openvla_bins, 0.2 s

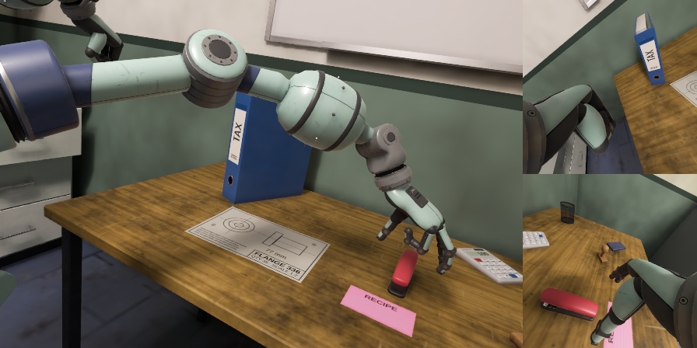R 287 145 649, -5 89 46, 73 34 -59, 96, tips 15 -12 123, 24 105 124, 6 106 125, -10 40 66. L -361 -224 781, -17 94 29, -36 22 -91, 0, tips 21 -44 80, 17 -48 125, 7 -43 75, -10 -40 66. Camera 1147, 17 -94 -29

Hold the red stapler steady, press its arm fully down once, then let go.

130 126 136 122 110 120 255 128 128 128 128 128 128 128 128 128 128 128 128 128 128 128 128 128 128 0 128 128 128 128 128 128 128 128 128 128 128 128
